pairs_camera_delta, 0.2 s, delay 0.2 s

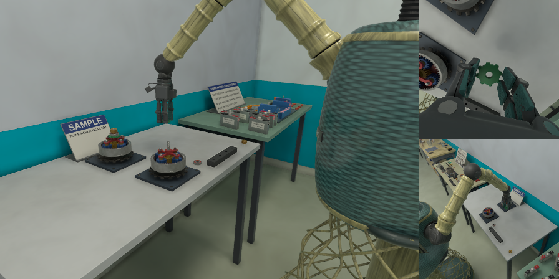R -201 -98 1193, -5 94 33, 24 -31 92, 47. Base. Camera 483, 3 -94 -33

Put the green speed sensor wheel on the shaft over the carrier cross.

position x=+21 y=+22 z=-96 rotation rx=-0.2 ry=-1.5 rz=-1.3 grip=-10 | base forward=+0 left=+0 turn_left=+0.0
